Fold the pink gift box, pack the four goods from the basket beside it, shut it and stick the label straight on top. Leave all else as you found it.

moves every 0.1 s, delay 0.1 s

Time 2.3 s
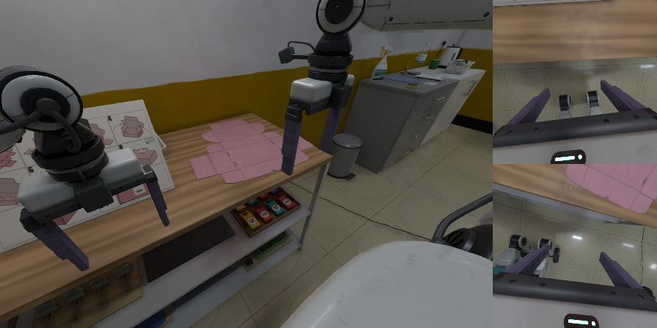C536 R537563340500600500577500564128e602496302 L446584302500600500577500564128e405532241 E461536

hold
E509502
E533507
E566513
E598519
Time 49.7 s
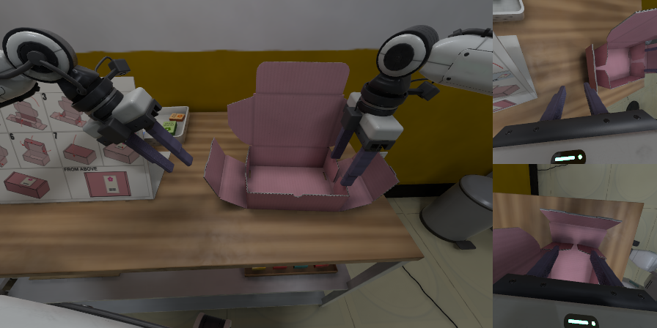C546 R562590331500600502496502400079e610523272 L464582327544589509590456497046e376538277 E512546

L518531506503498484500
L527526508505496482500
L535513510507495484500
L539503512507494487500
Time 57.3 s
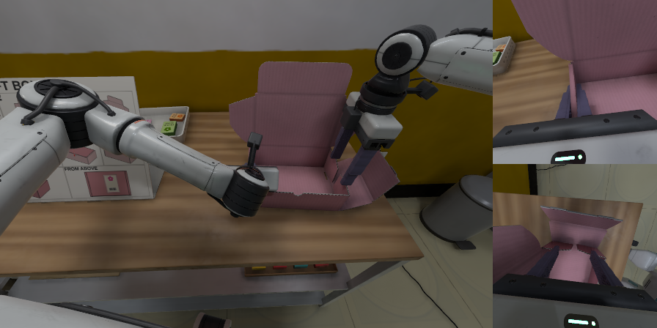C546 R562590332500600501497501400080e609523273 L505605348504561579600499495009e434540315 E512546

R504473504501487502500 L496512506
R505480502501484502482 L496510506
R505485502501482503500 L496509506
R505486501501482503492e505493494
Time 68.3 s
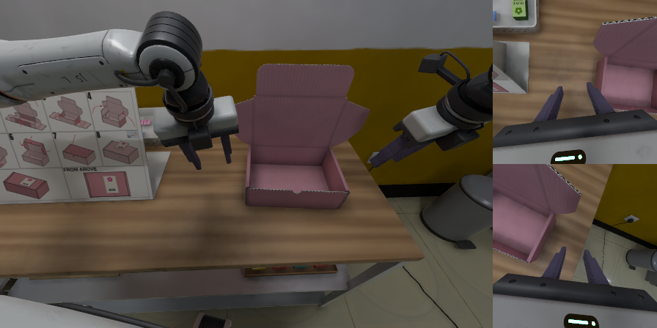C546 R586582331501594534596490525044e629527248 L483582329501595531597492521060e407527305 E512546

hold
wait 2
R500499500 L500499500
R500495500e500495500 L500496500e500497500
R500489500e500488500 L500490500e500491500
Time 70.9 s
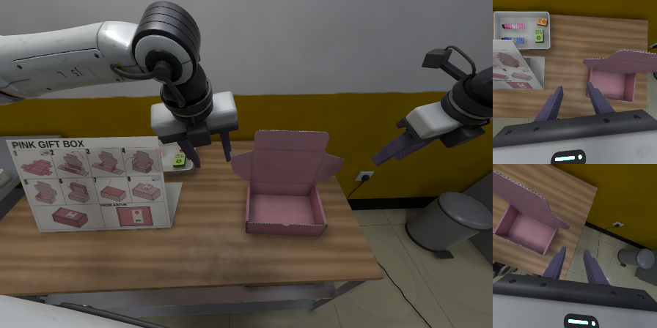C546 R586580331501594534596490525044e629525248 L483580329501595531597492521060e407525305 E512546

R500491500e501486500 L500490500e500487500
R500496500
R500499500
hold
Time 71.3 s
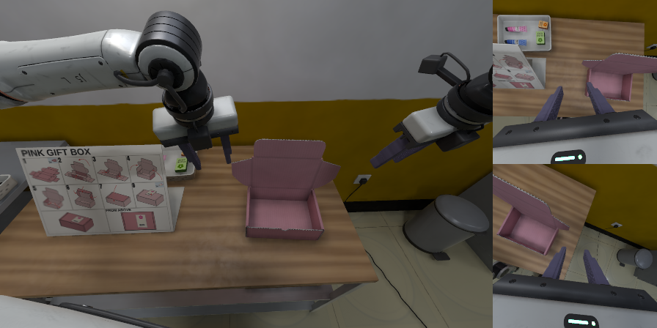C546 R586583331501594534596490525044e629527248 L483582329502595531597492521060e407527305 E512546

hold
hold
E501500
E516502
E542506
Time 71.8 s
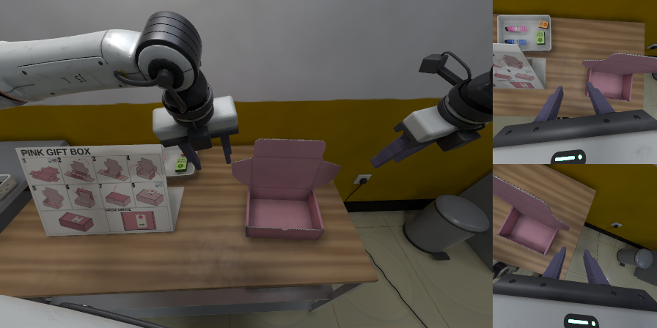C546 R586582331501594534596490525044e629527248 L483582329502595531597492521060e407527305 E512546

E567510
E575511
E559508
hold
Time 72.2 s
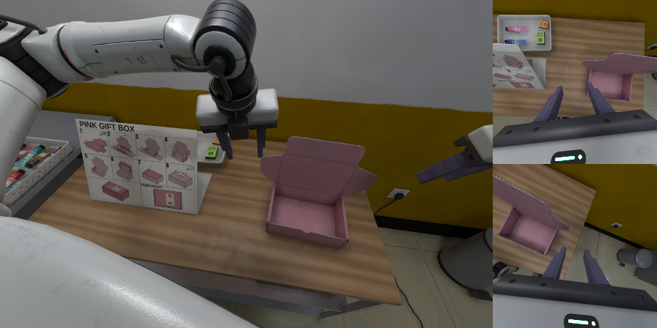C548 R607581310509594533599490502044e630526219 L506581331509595530600492498060e427526325 E525548

hold
hold
hold
hold
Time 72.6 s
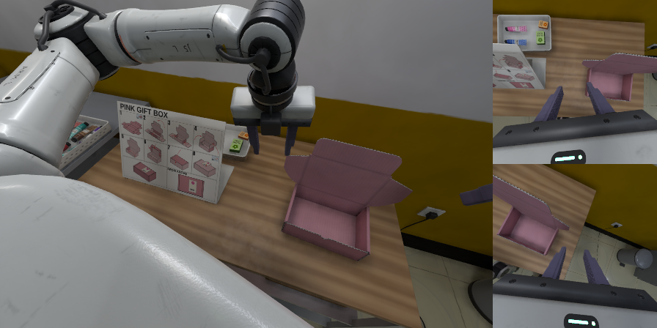C549 R616581297513594532599490491044e628526204 L518581331512595529599492486060e439526334 E532549

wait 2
B500500498
B500500493
B500500485
B500500477
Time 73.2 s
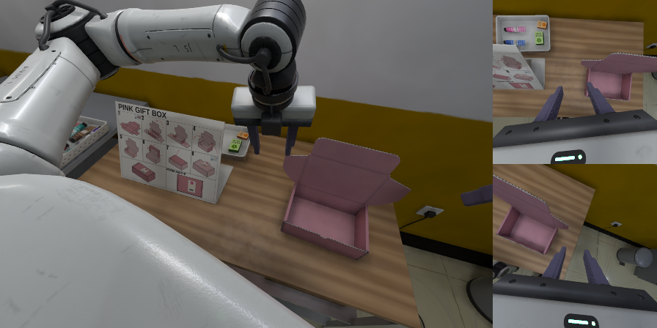C549 R616581297513594531599490491044e628526204 L518581330512595529599492486060e439526334 E532549

R501500499 B500500470
L501500500 B500500463
B500500456
B500500450
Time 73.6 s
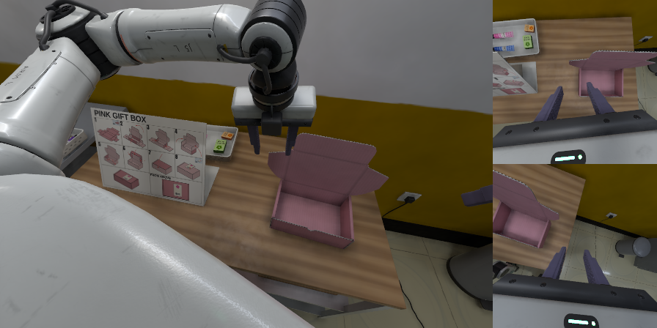C549 R616581297513594532599490491044e628526204 L518581331512595529599492486060e439526334 E532549

B500500444
R500500499 B500500439
B500500435
B500500430
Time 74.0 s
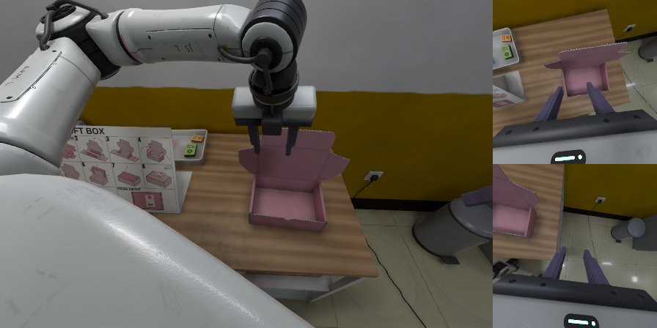C549 R616581297513594532599490491044e628526207 L518581331512595529599492486060e436526332 E532549

L501499500 B500500426
B500500423
L501500499500501500500 B500500421
B500500420
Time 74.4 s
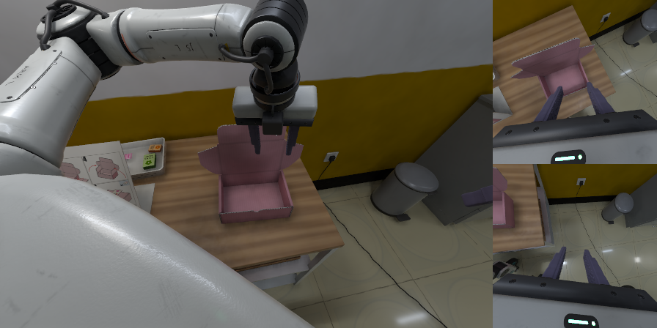C549 R616581297513594532599490491044e628526203 L518581330512595528599492486060e439526334 E532549

R501500499 B500500419
B500500419
R500500500 B500500419
B500500420
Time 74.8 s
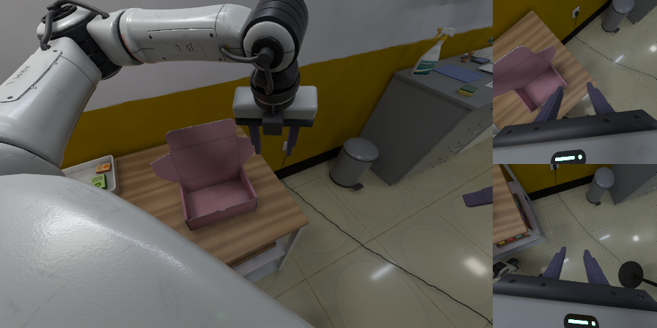C549 R616581296513594532599490491044e628526203 L518581330512595528599492485060e439526334 E532549

B500500422
B500500425
B500500428
B500500432
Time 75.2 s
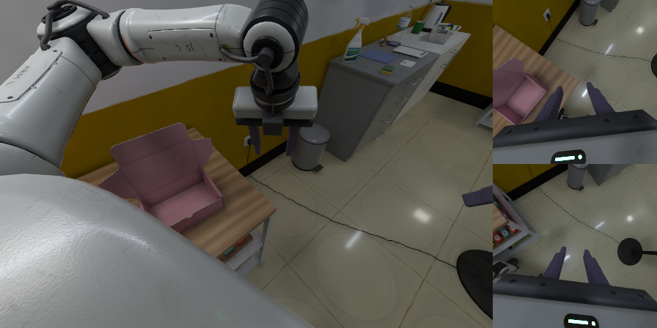C549 R616581297512594532599490491044e628526203 L518581330512595528599492486060e439526334 E532549

L499500500 B500500436
B500500441
B500500447
R499500501 B500500453
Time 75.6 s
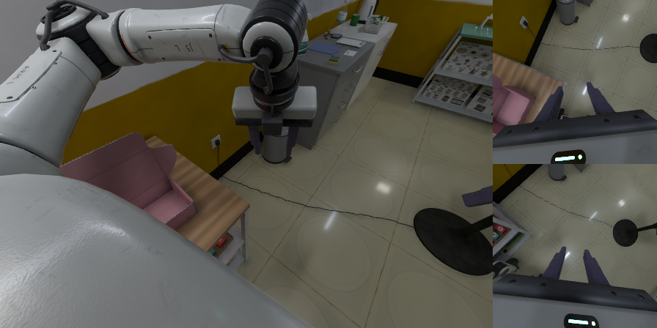C549 R616581297512594532599490491044e628526203 L518581330512595528599492486060e439526334 E532549

B500500460
B500500466
L499500501 B500500473
B500500481
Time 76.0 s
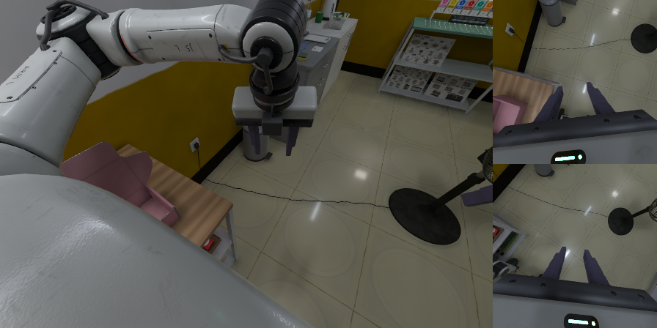C549 R616581297513594532599490491044e628526205 L518581330512595528599492485060e438526333 E532549

L499500500500499500500 B500500488
R499500501 L499500500
hold
B498500501
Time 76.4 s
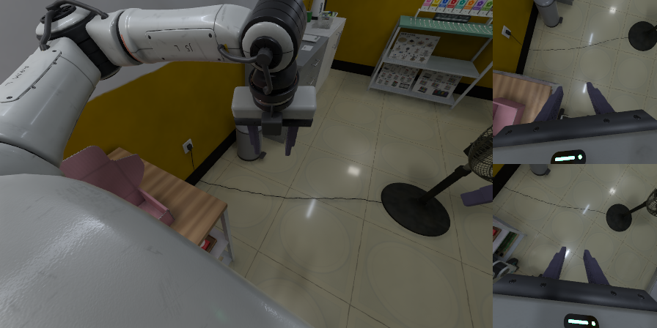C549 R616581297513594532599490491044e628526204 L518581331512595529599492486060e439526334 E532549

B497500500
B496500500
B495500500
B494500500
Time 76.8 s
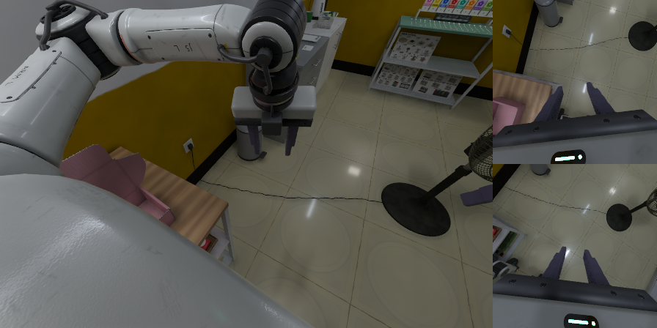C549 R616581297513594531599490491044e628526204 L518581331512595529599492486060e439526334 E532549

B493500500
B493500500
B492500500
B491500500
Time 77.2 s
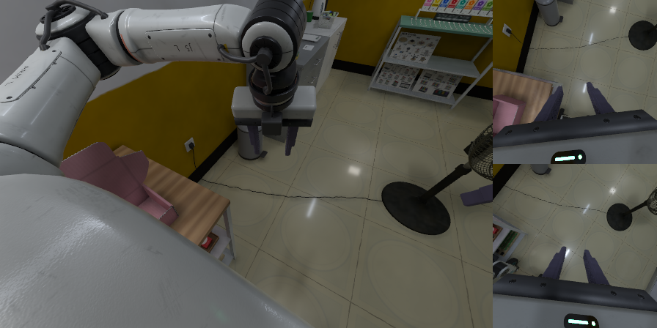C549 R616581297513594532599490491044e628526204 L518581331512595529599492486060e439526334 E532549

B491500500
B490500500
B490500500
B490500500
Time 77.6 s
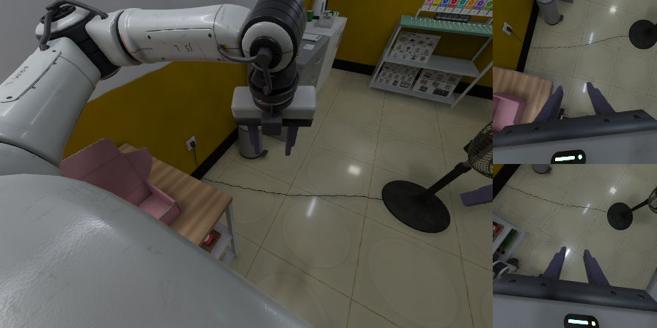C549 R616581297513594531599490491044e628526204 L518581331512595529599492486060e439526334 E532549

B489500500
B489500500
B490501500
B490501501
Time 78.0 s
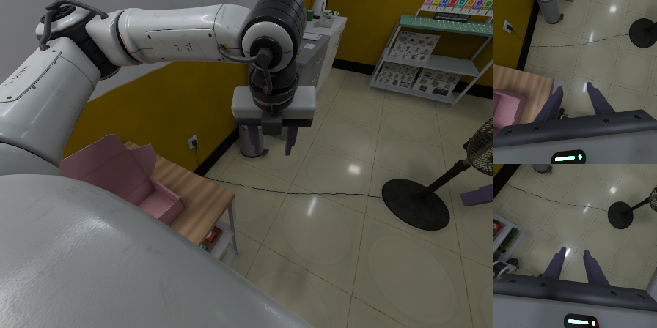C549 R616581297513594532599490491044e628526204 L518581331512595529599492486060e439526334 E532549

B490501501
B510500501
B520500501
hold
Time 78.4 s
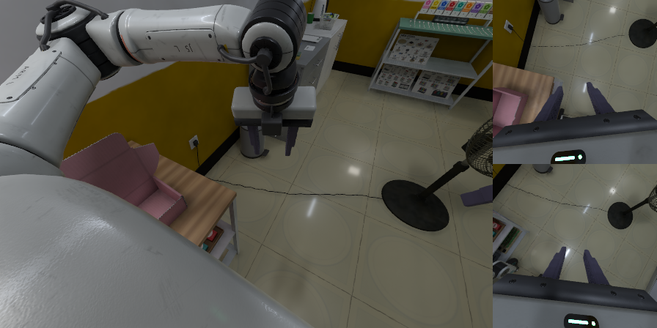C549 R616581297513594532599490491044e628526204 L518580331512595529599492486060e439526334 E532548

hold
hold
hold
hold
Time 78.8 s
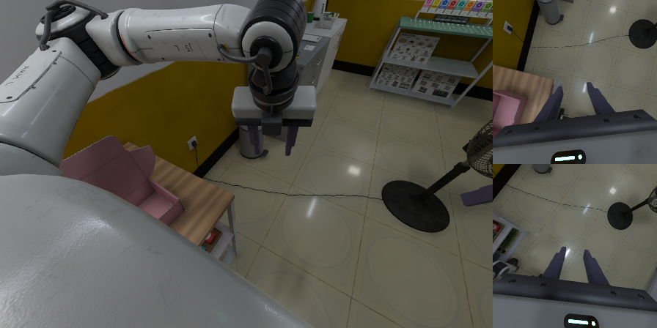C549 R616581297513594532599490491044e629526205 L518580331512595529599492486060e439526335 E532549

hold
hold
hold
hold
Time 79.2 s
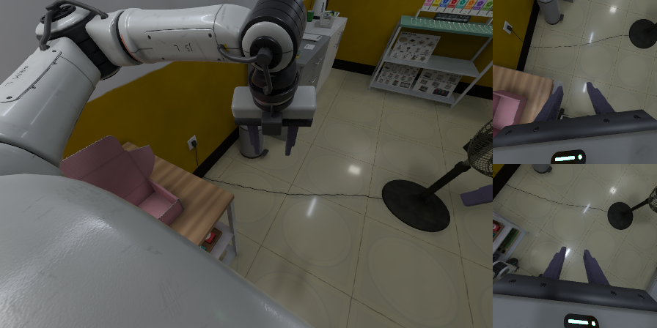C549 R616581297513594532599490491044e628526204 L518581331512595529599492486060e439526334 E532549

hold
hold
hold
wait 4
B503500500
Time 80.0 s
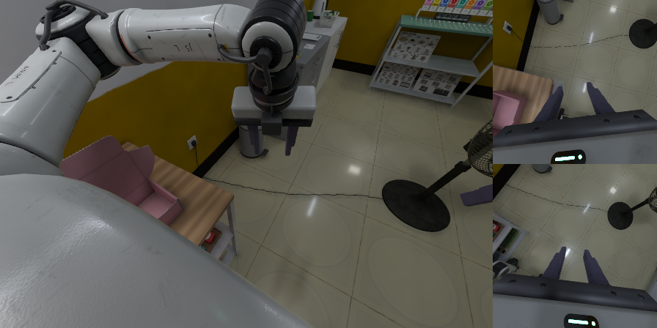C549 R616581297513594532599490491044e628526204 L518581331512595529599492486060e439526334 E532549

B505500500
B505500500
B503500500
B498500505
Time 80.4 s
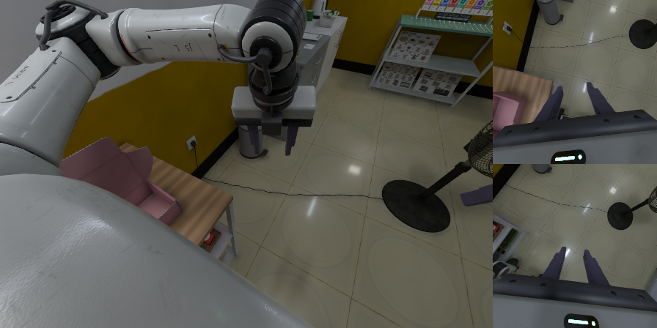C549 R616581297513594531599490491044e628526204 L518581331512595528599492486060e439526333 E532549

B497500518
B499500530
R499500502 L499500501 B500500532
B500500520
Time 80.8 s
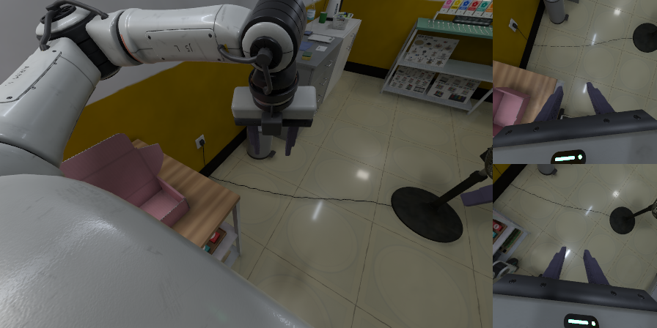C549 R616581297513594532599490491044e628526202 L518581331512595529599492486060e441526334 E532549

R501500499 B495500506
B483500499
R500499498 B468500499
B455500500
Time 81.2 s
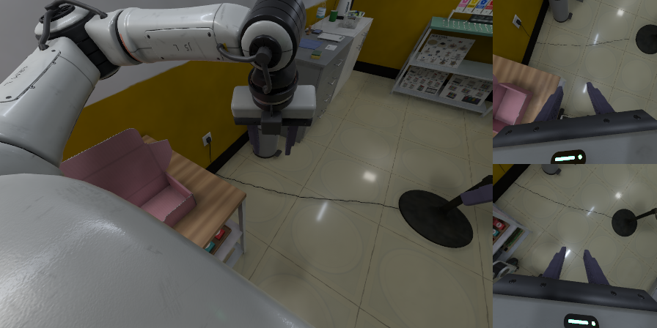C549 R616582297512594531599490491044e627526203 L518581330511595528599492486060e438526333 E532549

L499499498 B448500500
B446500500
B451500500
B460500500
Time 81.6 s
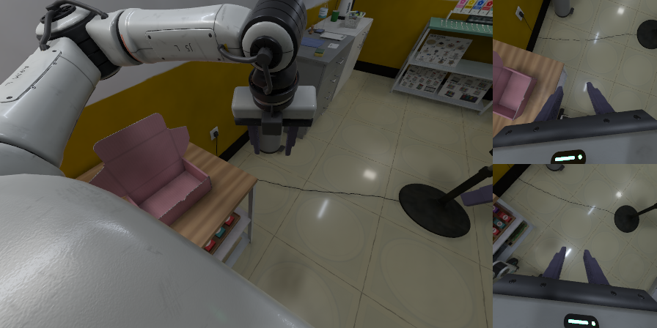C549 R616581297513594532599490491044e629526207 L518581331512595529599492486060e441526336 E532549

B474500500
hold
B500500507
B502500520
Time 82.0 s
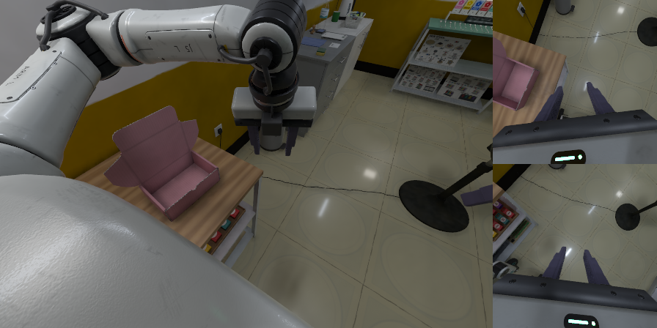C549 R616581297513594532599490491044e628526204 L518581331512595529599492486060e439526334 E532549

R499500501 L499500500 B501500534
L497499499 B500500546
R499500501 B499500556
B499500564
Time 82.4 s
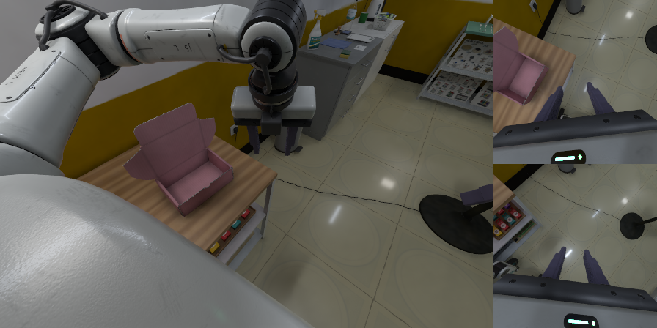C549 R616581297513594532599490491044e628526201 L518581331512595529599492486060e441526335 E532549

R499500500 B500500570
L499500500 B500500573
B500500572
B500500568
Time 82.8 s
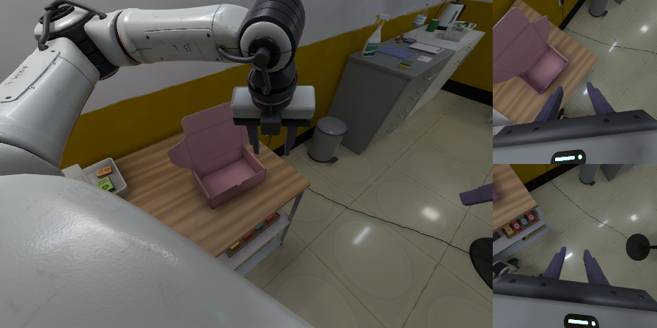C549 R616581297513594531599490491044e627526200 L517581331512595529599492486060e442526335 E532549

B500500562
B500500553
B500500543
L501500500 B500500531
